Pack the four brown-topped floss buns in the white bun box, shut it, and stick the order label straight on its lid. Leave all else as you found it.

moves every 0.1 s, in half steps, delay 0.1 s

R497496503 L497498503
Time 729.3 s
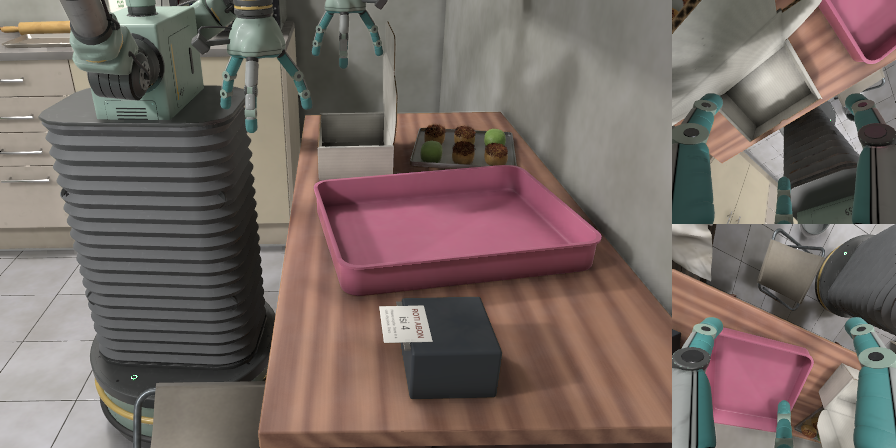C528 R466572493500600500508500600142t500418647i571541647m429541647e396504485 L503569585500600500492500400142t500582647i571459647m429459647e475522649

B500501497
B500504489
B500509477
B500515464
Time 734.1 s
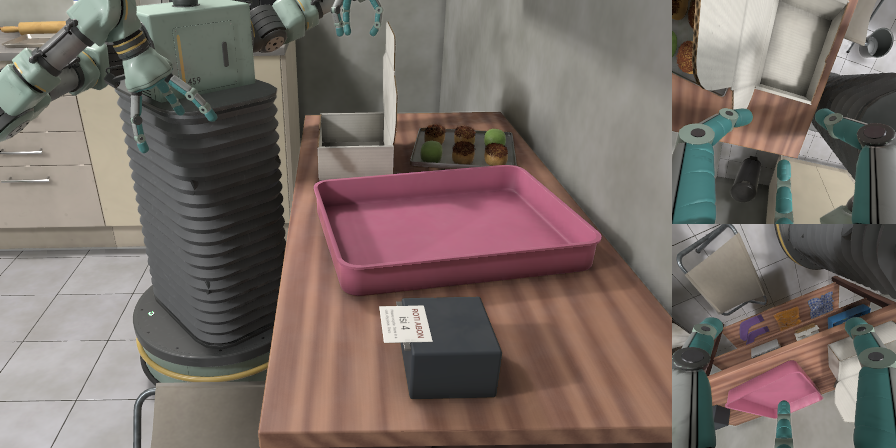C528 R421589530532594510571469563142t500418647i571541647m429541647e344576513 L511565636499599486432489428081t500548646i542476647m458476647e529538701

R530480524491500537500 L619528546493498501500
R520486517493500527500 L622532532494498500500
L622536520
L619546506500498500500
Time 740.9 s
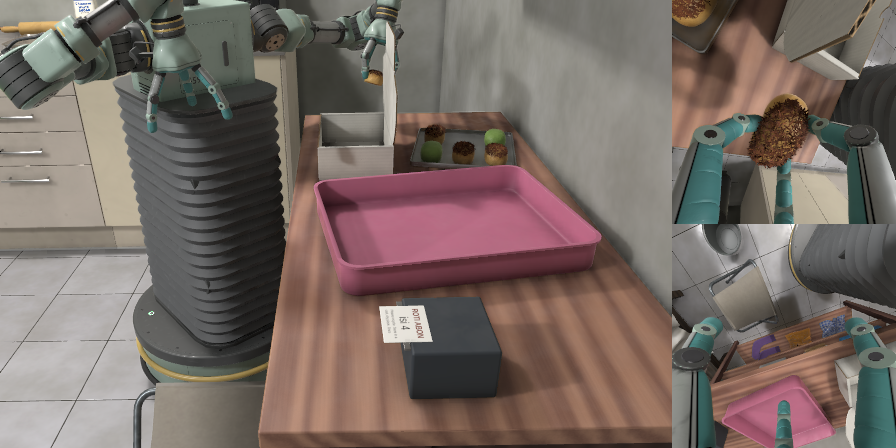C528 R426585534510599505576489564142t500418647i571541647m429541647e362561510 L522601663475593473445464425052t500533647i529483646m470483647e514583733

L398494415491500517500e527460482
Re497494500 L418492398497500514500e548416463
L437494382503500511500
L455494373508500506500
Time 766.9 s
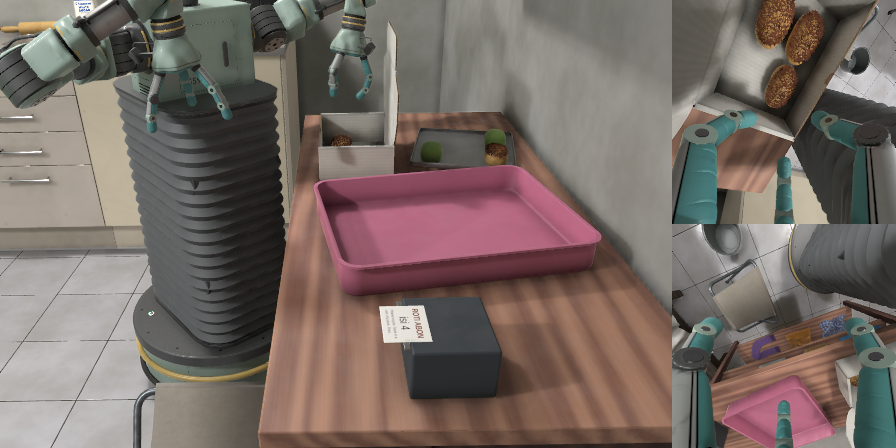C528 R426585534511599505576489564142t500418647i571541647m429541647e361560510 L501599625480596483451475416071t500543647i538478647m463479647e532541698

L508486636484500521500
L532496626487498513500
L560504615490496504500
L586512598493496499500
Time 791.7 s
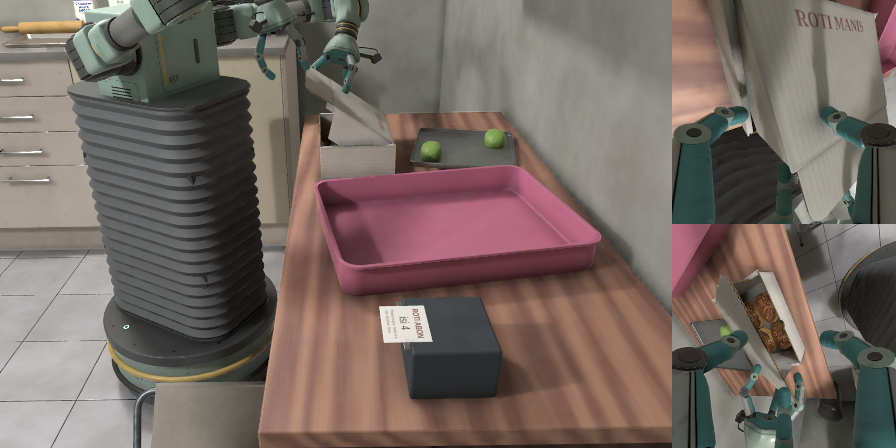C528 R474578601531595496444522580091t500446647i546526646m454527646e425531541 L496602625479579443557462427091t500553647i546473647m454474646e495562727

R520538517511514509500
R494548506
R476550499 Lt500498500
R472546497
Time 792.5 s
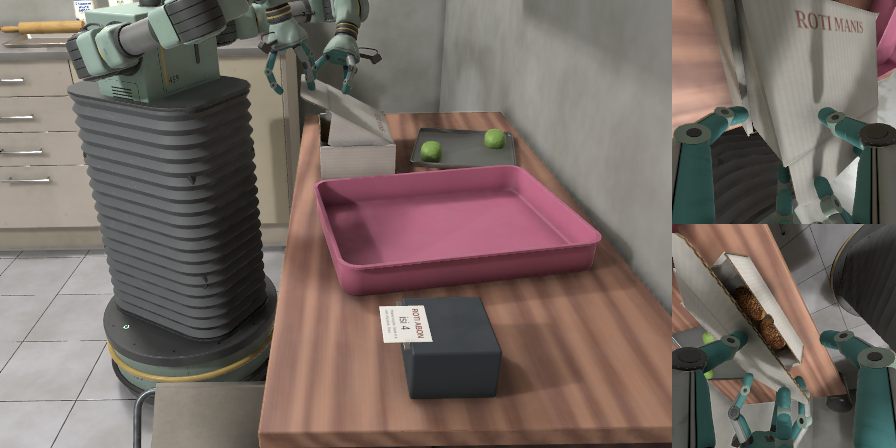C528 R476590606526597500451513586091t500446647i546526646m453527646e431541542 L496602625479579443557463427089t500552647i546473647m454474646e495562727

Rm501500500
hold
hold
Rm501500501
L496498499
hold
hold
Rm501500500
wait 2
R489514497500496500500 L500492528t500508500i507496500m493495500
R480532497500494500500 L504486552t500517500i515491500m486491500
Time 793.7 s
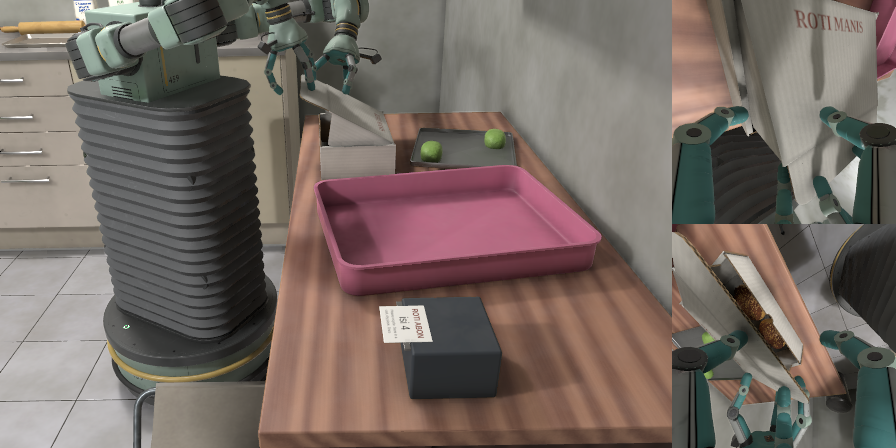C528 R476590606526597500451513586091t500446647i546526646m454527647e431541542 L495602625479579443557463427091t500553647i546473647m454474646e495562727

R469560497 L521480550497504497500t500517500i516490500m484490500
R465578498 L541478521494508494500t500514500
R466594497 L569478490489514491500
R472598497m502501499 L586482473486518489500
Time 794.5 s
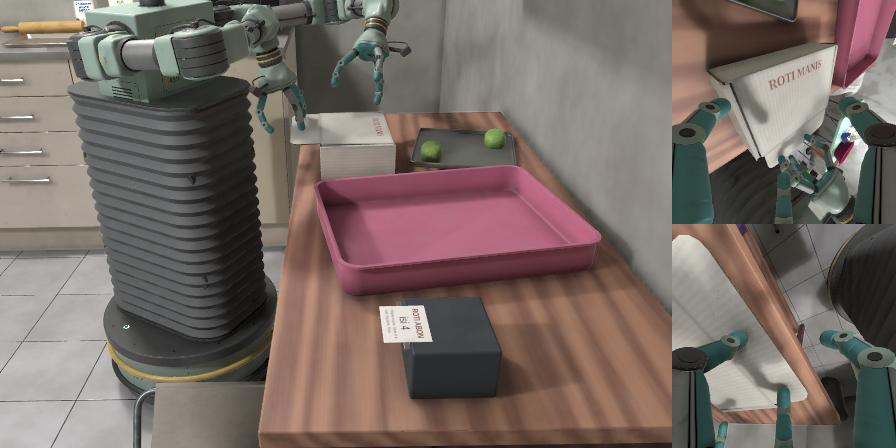C528 R469615605526597501449513585091t500446647i546526646m453526646e432557538 L516599624477574436541448425131t500574647i563463647m437463647e496563725

R504538499 L531538424483518486500e527528431
R510542499499498501500m502501501 L509542438486514489500
R517542500 L492540455490510493500
R516540501 L486532469492508494500
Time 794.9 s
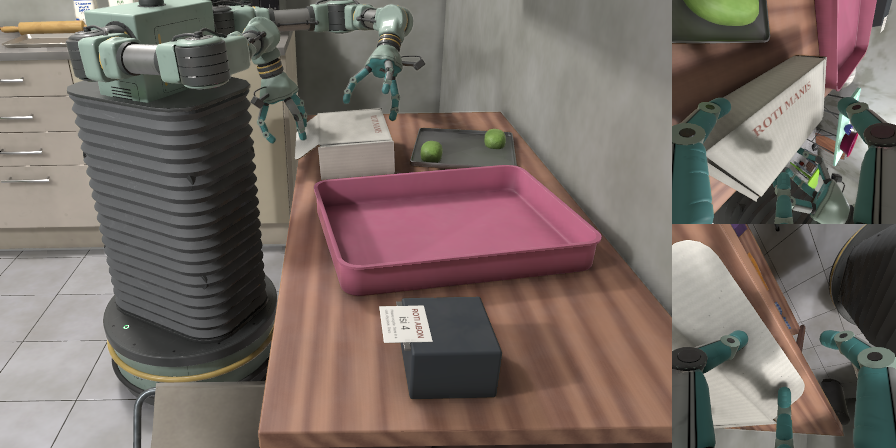C528 R470621605527596501449513585090t500446646i546526646m455527646e433562538 L521605612475569432528438427131t500574647i563463647m437463647e501568713

R503534500 L487520482496504496500
R484526499
R466514497m499500500 Li499500500
R458506497
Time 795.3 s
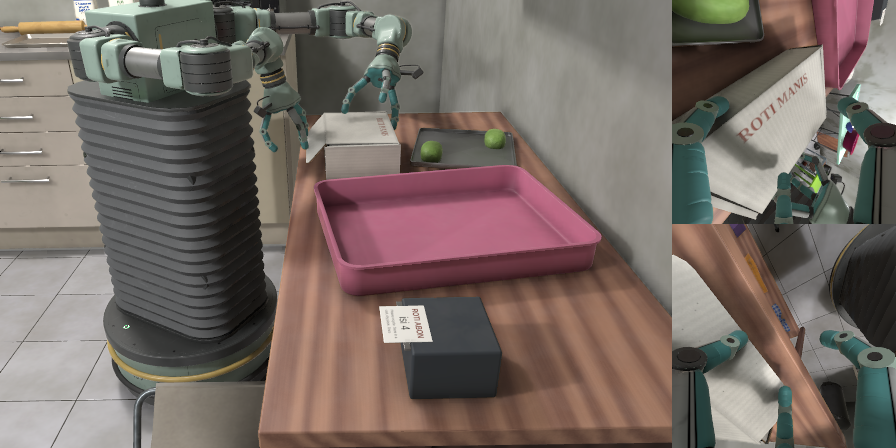C528 R470627606526597500448514585090t500446646i546526646m456527647e434565539 L520609609475568431525435428132t500574647i565463646m437463647e501571711

R453498498m498499500 Li497500501
R455490497
R467490498 Li496501501
R482492499m499500500
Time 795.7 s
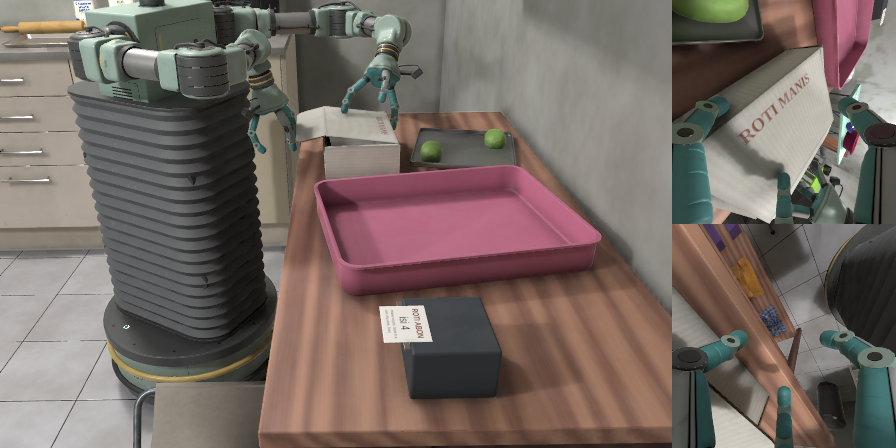C528 R462627605526597501448513585090t500447647i546526646m454526647e432566537 L520609608475568431525436428132t500574647i565463646m437464647e501571712

Li496501501
hold
hold
R500482497500498500500 L497496500
R504468496500496500500 L499496501500498497500i497501500
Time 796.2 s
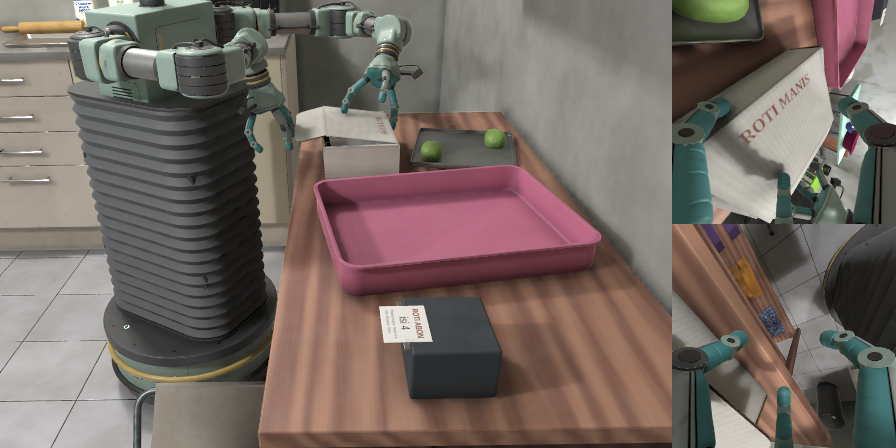C528 R461627605526597501448513585091t500447647i546526646m454526647e432566536 L520609608474568431525436428131t500574647i564463647m437463647e501571712

R510460493 L500496503500496497500
R516464496 L503496503500496500500
R521470499500498500500 L507494501500496508500i499500500
R527474502 L511492500499498518500
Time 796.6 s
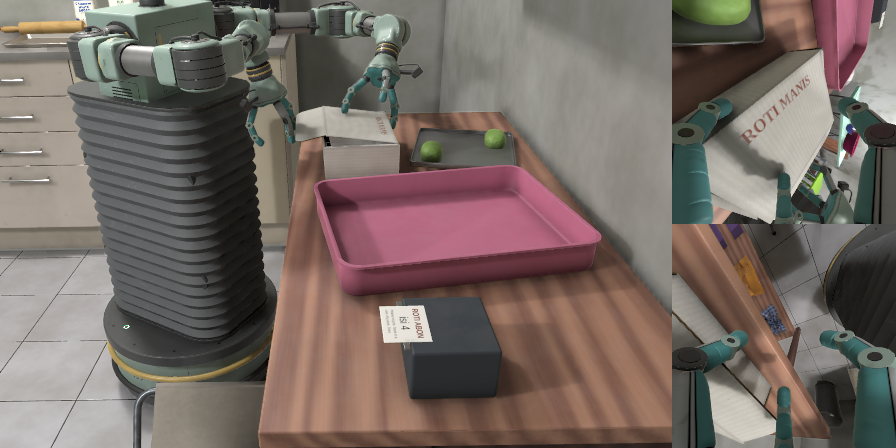C528 R462622604525597501447513584091t500447647i546526646m454526647e431562536 L520609609476568430526435428130t500574647i562464647m436463647e501571712

R531476500 L514488500498498527500i501499500
R533476502 L514488500497500534500
R533476502 L513488501497500534500i499498501
R534478503 L511490500497500534500i496498501
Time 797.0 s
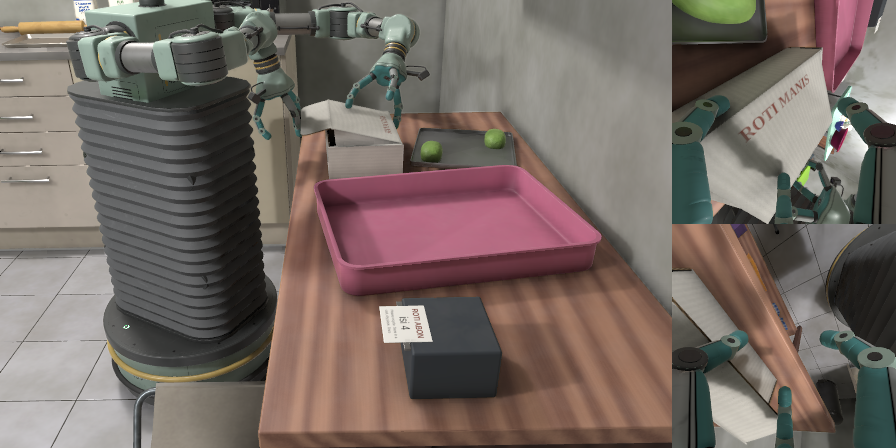C528 R467618604525597501446513583090t500447647i546526646m455528647e432559537 L523608609470564430533438429132t500574647i566464646m437463647e502572709

R537482503 L508492500498500530500i494498502
R540484503m497498500 L507494499498500527500
R542486503500500506500 L504494499500500523500i492498502
R545488503499500516500 L501496499499500518500i491497502
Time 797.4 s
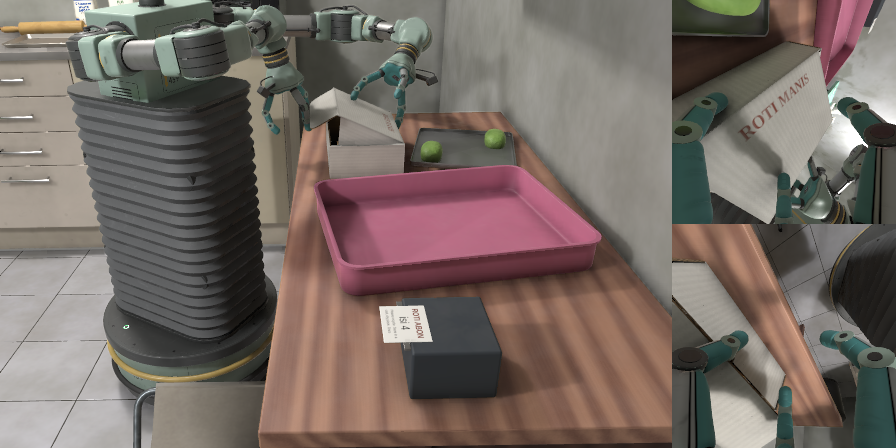C528 R473614605525597501446513583090t500447647i546526646m455528647e433557539 L526606609459557429544444430134t500574647i569465646m437463647e503573704

R545490503498500527500 L497498497499500513500i490497502
R542488503497500534500t500499500m495497500 L494500497500500508500i489497502
R537486503498500541500 Li488497502m503497501
R531484503497500542500m493498499 L490502496501500499500i488498502
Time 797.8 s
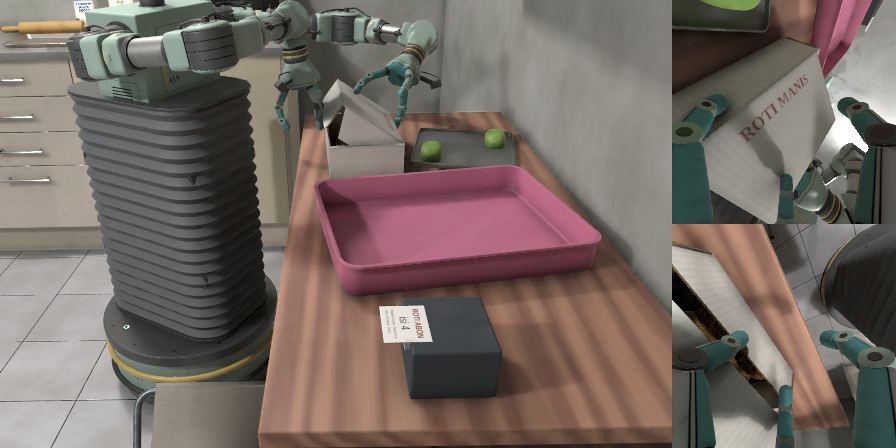C528 R480613605515599501445507583089t500447647i546526646m457527647e437555545 L527605610453551428549448430134t500574647i568463646m434466646e504574701

R521486501498502533500m492498499 L489502497501500496500i488498502m506497501
R511492500499502518500 L489502497501500493500m506497501
R501496499500502503500m493498500 L487504499501498490500
R499500499501500490500 L484506499501498484500i491500501m507497501
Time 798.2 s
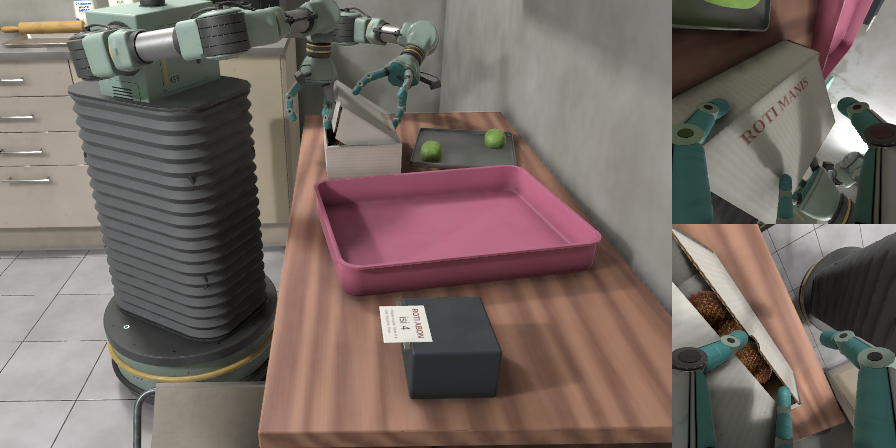C528 R484611606491600499445496583091t500446647i546526646m454526646e441551554 L527605610453552429549448430133t500574647i564462646m433464646e504574701

R496502499501500479500 L483510497501498482500m508497501
R496502499501500476500 L483510497501500482500i491501502
R496502499500500480500m497499499 L486508497501500484500m509497502
Rm497499499
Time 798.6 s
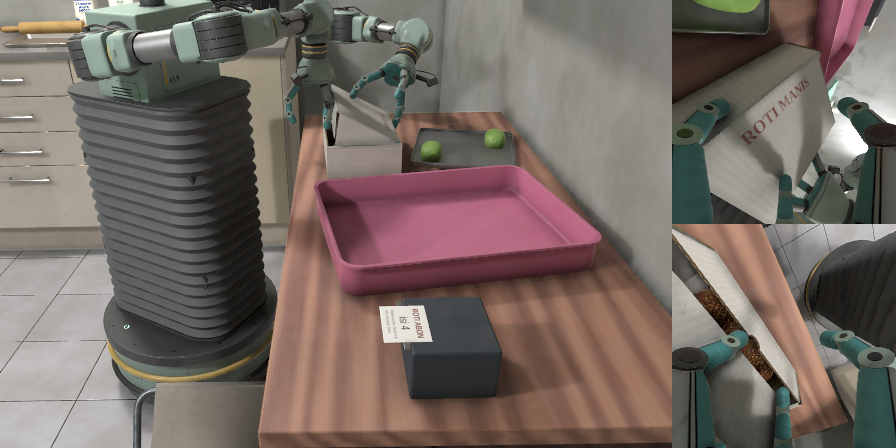C528 R484612606499600500444500583092t500447647i546526646m452526647e440553551 L525606609458556429544445430132t500574647i563462646m434464646e503573704

Rm497499499 Lm510496502
R501496499501502499500m496500500 Li493501501
Lm510496501
R501496499501502496500 L492504497m510496501
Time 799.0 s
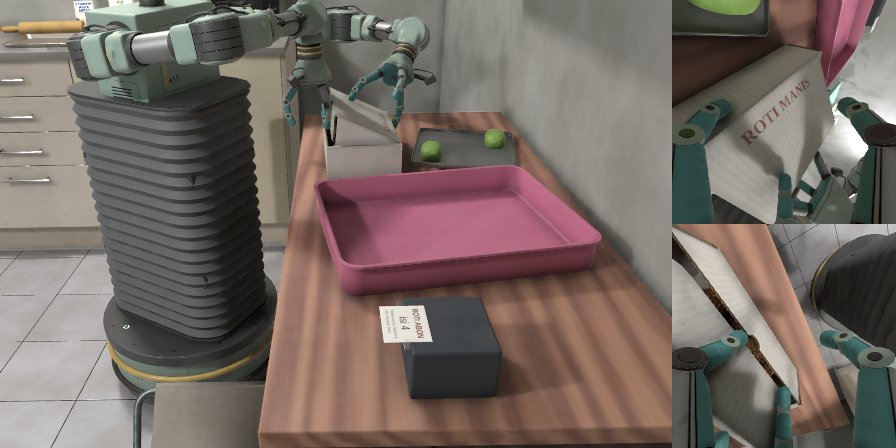C528 R484612606504600500444502583091t500446647i546526646m454526646e439553550 L525606609460558429543443429131t500574647i562463647m434464646e503573705

R497500497501502484500 L487506496500500492500i494501501m511496501
R494504497502502473500 L483508497501500482500
R487506496502502462500t500500499 L479508496502500473500
R483504497504502459500t500501500 L477508497502500470500i494501502
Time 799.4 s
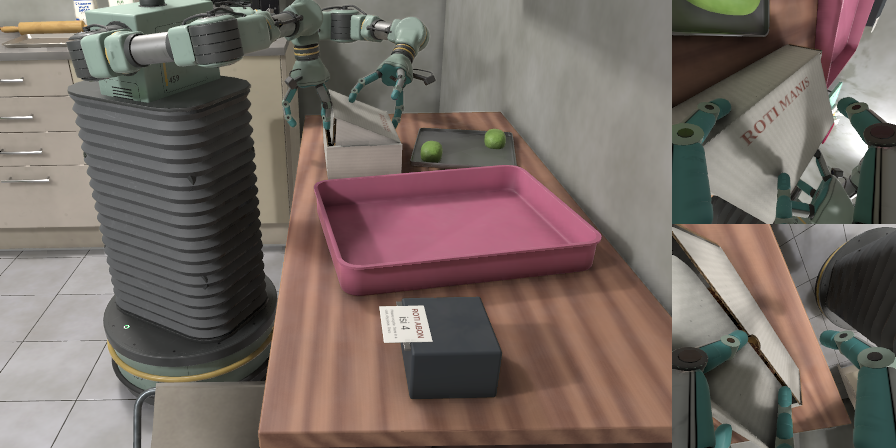C528 R484613606508600500444504583091t500446647i546526646m455528647e438554547 L524607609461559429542443429130t500574647i563463646m437463646e503573707

R477502497504500465500 L477510497502500470500
R470498498503500475500t500499500m496498499 L480510497502500470500i494501502
R462494498501500484500t500499500 L482510499502500473500m505498501
R456488498m500500499 L484508499500500475500i496501501m503498501
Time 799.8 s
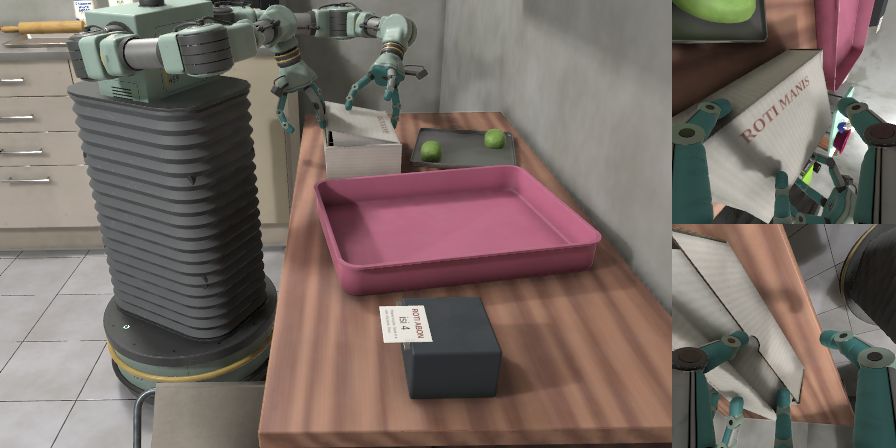C528 R481613605531595502447516583092t500447647i546526646m451526647e434557540 L522608609473566430531437428128t500573647i562463647m441462647e501571711

R458480497m503501500 L484508499500500477500m502498501
R460476497 L484508499501502479500i498500500m500498500
R466476497m503501501 L486510497501502479500m499498500
R472480497 L486510497501500479500i499500500m498498500
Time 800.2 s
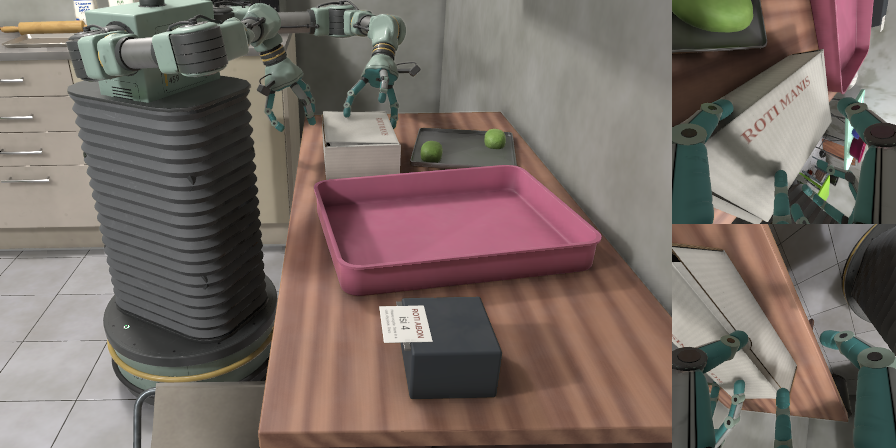C528 R474611605534594502447517583092t500447646i546526646m452526646e432555537 L520610609482570430522434428126t500573647i560464648m442462648e501571714

R482486499 L489508497500500483500i501500500m497499499
Lm496499499
Li501500500m496498499
Li502500500m496497499
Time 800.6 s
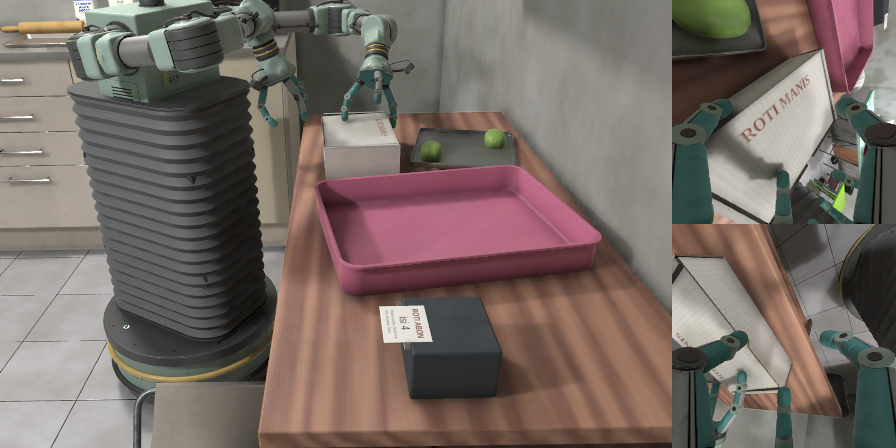C528 R471608605534594502447517583091t500447646i546526646m454527647e431553536 L519611609488571431515433428127t500573647i561464647m440464648e500570715

hold
R497496500t500504500i496498500m503498500 L496498499t500495499i498502499m501499499
R497482500t500512500i489494500m510494500 L499482499t500487499i491505499m509504499
R497466500t500512500m510494500e499490501 L503462500t500488500e503478494
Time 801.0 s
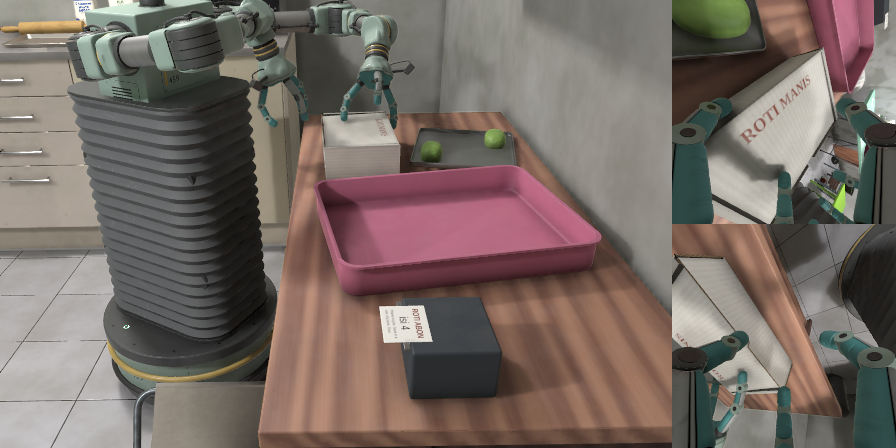C528 R471608605534594502447517583087t500449646i545526646m455526647e430553536 L519611609488571431515433428126t500571647i561465647m438465647e500570715

R497456500t500512500i490494500m510494500e493468501 L508438500t500491500i502499500m510506500
R497458500t500512500i490494500m510494500 L510426501t500495500i505497500m511506500
R496470499t500512500i490494500m511494500 L508430500m511506500
Rt500512500i490494500m511494500 L506444500t500496500m511506500
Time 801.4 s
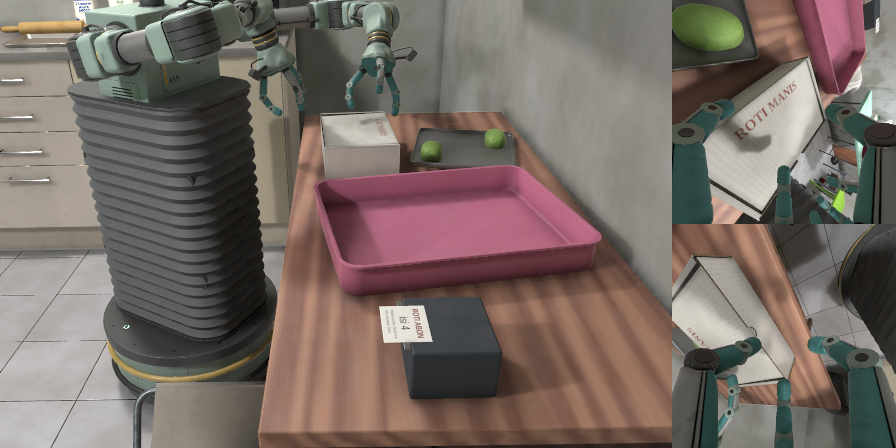C528 R471603605534594502447517583061t500462647i534519647m466520647e430549537 L520603609489571431515432428109t500559647i559466647m449470647e500565715

Rt500512500i490494500m511494500 L504466499t500494500m510506500
Rt500505500 Lt500493500m510506500
Rt500507497i490495496m510494496 Lt500494500m510506500
Rt500503500i498499500m503498500 Lt500495500m510506500
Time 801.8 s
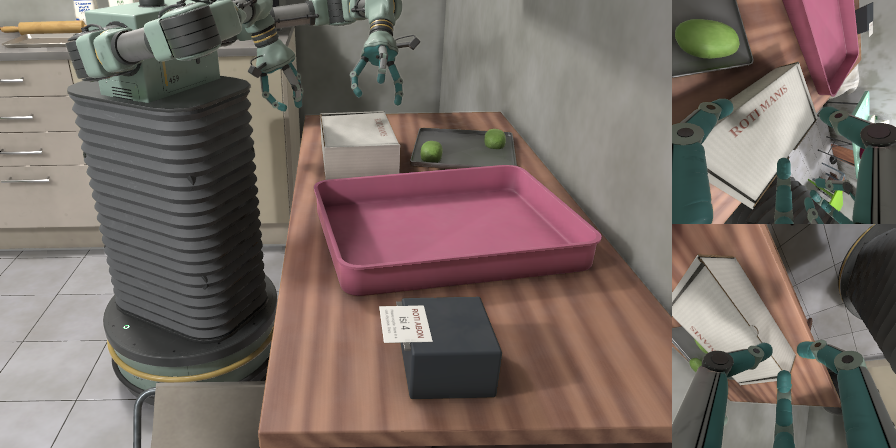C528 R471601605534594502447517583033t500476647i521512647m479512647e429547537 L522596609489571431515432428094t500552646i561465646m463478647e500562714

R497498500t500506498i493496497m507496497 Lt500495500m510506500
Rt500514494i483490491m518490490 Lt500495500m510506500
Rt500501500i498499500m502499499 Lt500489500m510506500 B501499502
Rt500507497i491495496m510494495 Lt500489500m510506500 B508494510
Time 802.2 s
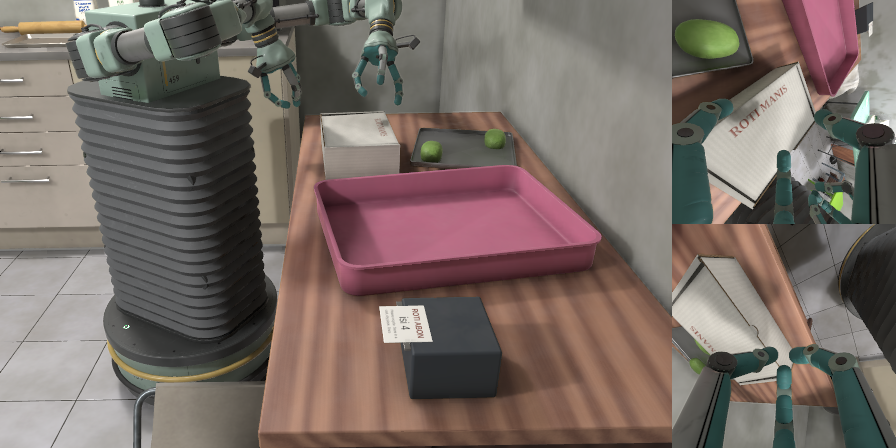C528 R471601605534594502447517583015t500484644i513508643m487507643e429547537 L522596609489571431515432428083t500547646i561465646m473484647e500562714

Rt500492504i509505506m489506506 Lt500488500m510506500 B520487524
Rt500494503 Lt500488500m511506500 B532478539
Lt500488500m509505500 B542472551
L501502493t500488500m505503500 B550467559
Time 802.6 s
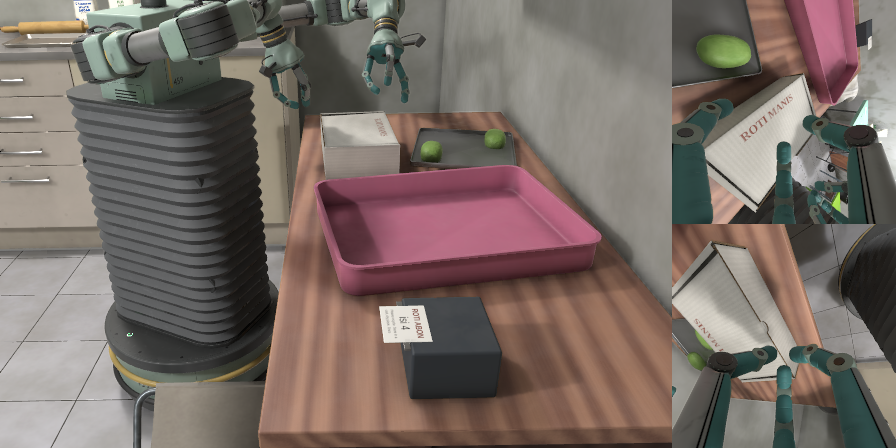C528 R478601603534594505441517579020t500481646i515509646m485509645e439548532 L528596611494571430520432429062t500531647i561465646m486492647e500562713

Lt500488500m503502499 B553466563
Lt500488500 B552467562
Lt500492500i498501500m502501499 B546470557
Lt500493497i485509502m512507494 B538475547
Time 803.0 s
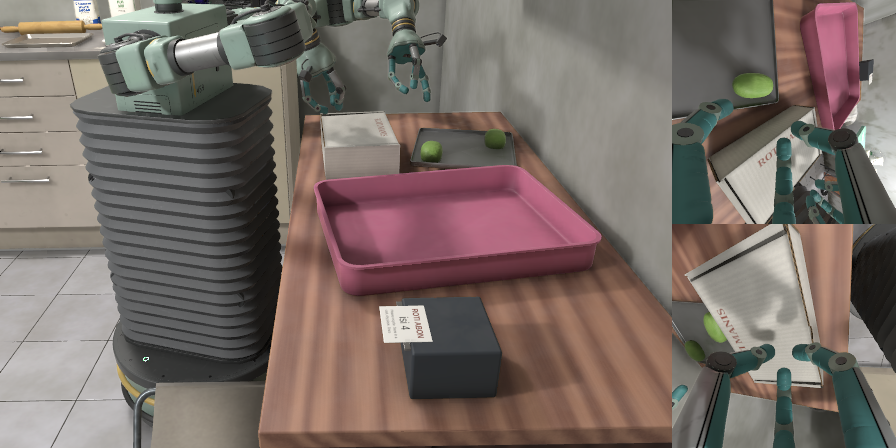C528 R496601598532594511428517568024t500480646i517510646m482510646e469548523 L545596615506572430532433434049t500516647i561465646m490494646e498562712

L493494501500500500500t500496500i496503500m501500500 B527482534
Li491505499 B515490518
Li492504499m495497503
L493496504i491505499
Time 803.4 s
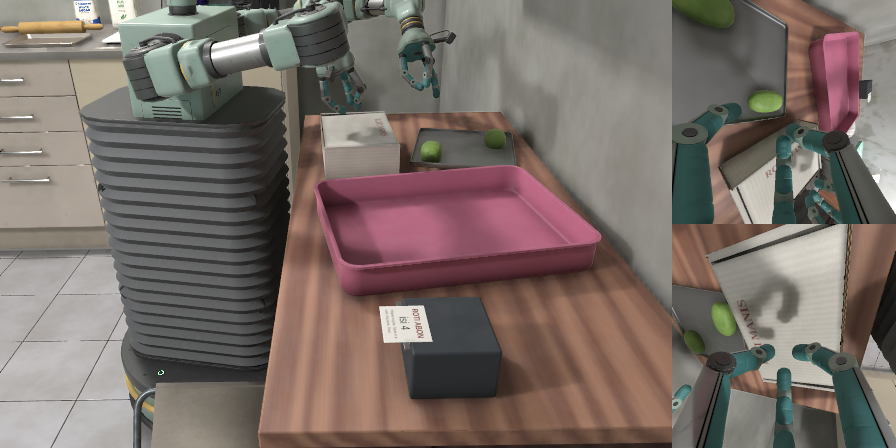C528 R505601598531594514423517561024t500480646i517510646m482510646e488547521 L552596618512572431538433436037t500511647i552470647m493495646e496562712

Li489506500
Li489506500
Li489506500
Li490506500
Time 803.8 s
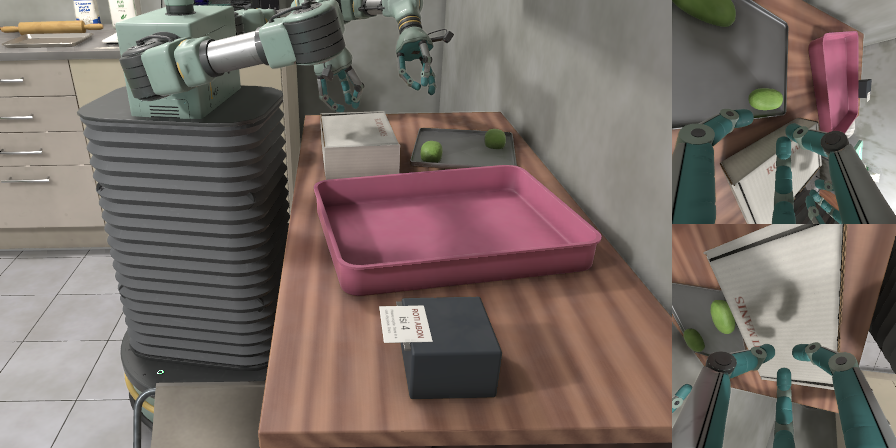C528 R504601599532594513423517561024t500480646i517510646m482510646e488547521 L551596620512571431538432437030t500511647i541476646m491495647e496562711

Li490506500
Li490506500
Li490506500
Li490506500
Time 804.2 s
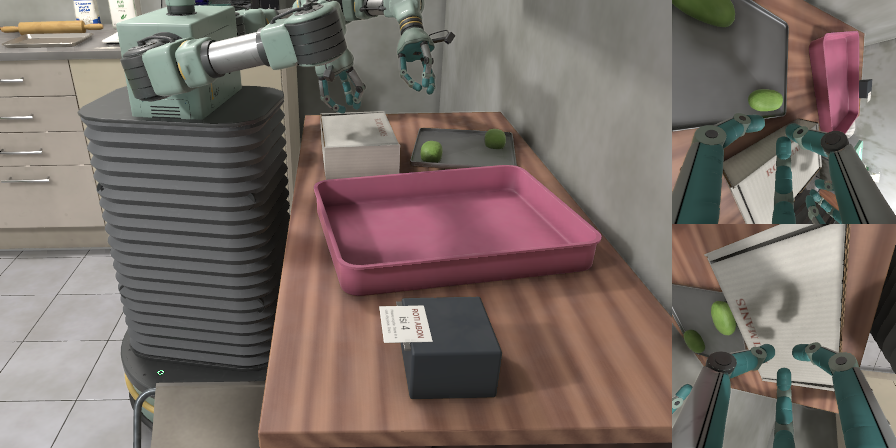C528 R504601598531594513423517561024t500480646i517510646m482510646e488547520 L551596619512572431538433437019t500511647i527484646m491495647e497562711

Li490506500
Li490506500
Li490506500
R497498494 Lt500493497i493504497m507505496
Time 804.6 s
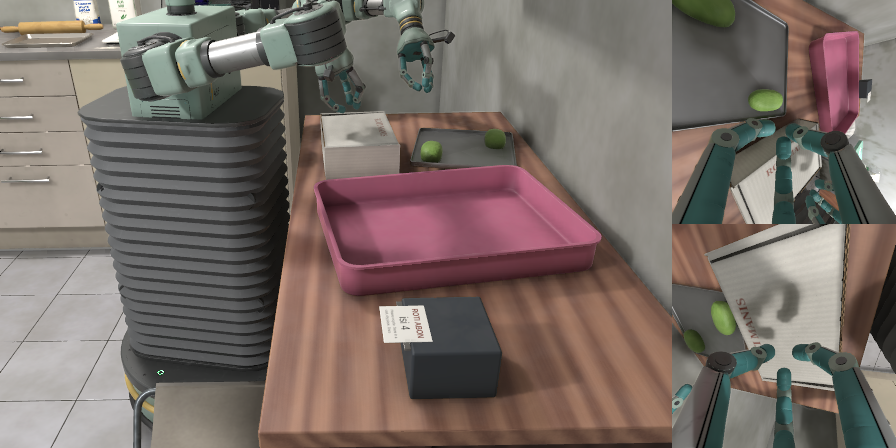C528 R505601598531594513423517561024t500480646i517510646m482510646e488547520 L551596619512572431538433437011t500511647i516491647m491495647e497562711

R499498470499494499500 Lt500484491i484510489m519511487
R500500438494488497500 Lt500500499i498501500m499500500
R502500402492480494500 Lt500504502i500500503
R502502380490476493500
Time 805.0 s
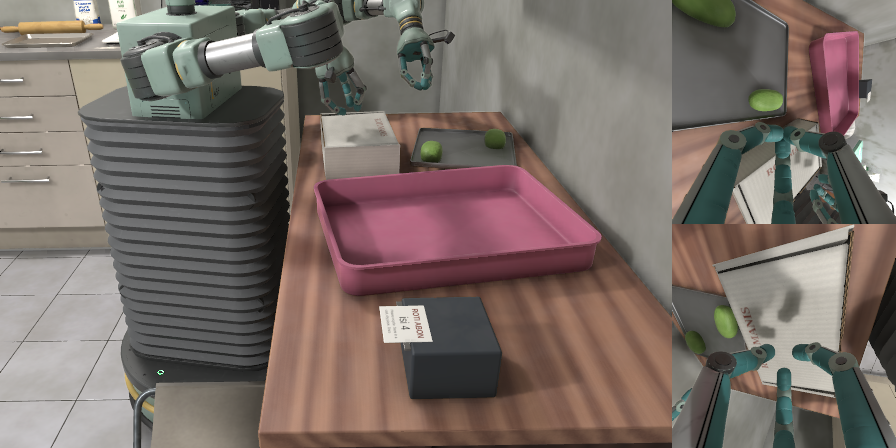C528 R505601592532594513421519558024t500480646i517510646m482510646e486547516 L551596619512571431538432437001t500508645i509495644m494496645e497562711

R503502367489474491500
R503504364487474490500
R503504364487474490500
R502506363487474490500
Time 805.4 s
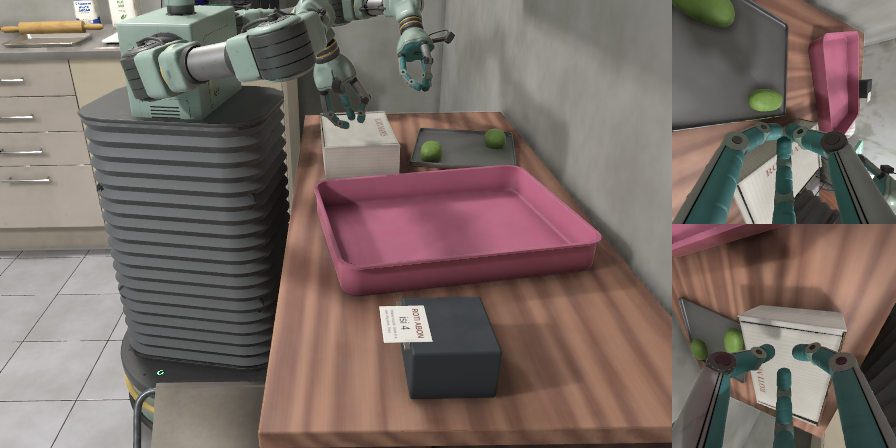C528 R506602572534593512415526545024t500480646i517510646m482510646e475548496 L551596619512572431538433437005t500511647i509495647m492495646e497562711

R502506363487474490500
R500506361486474489500
R502506363486474489500
R502508363484474487500
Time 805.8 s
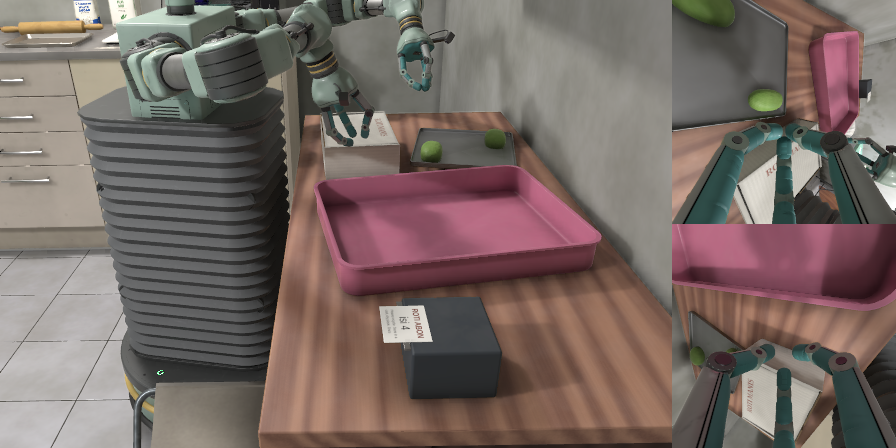C528 R507603549538592511411534529024t500480646i517510646m482510646e457551477 L551596619512572431538433437005t500511647i509495647m492495646e497562711

R500508364483474489500e388518439
R499508363482474487500
R499506363482476487500
R498508364483476486500
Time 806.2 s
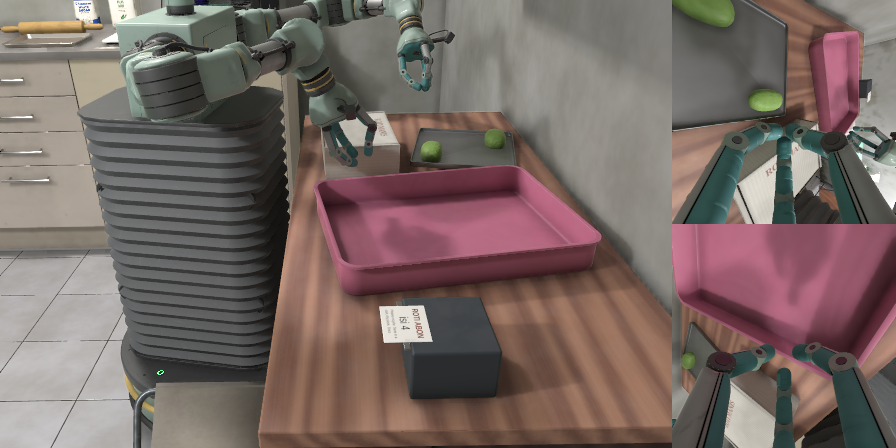C528 R507605521544589508410543509024t500480646i517510646m482510646e436555465 L551596619512572431538433437005t500511647i509495647m492495646e497562711

R498508364483476486500
R498510364482474487500
R498508364480476486500
R498508364479476484500
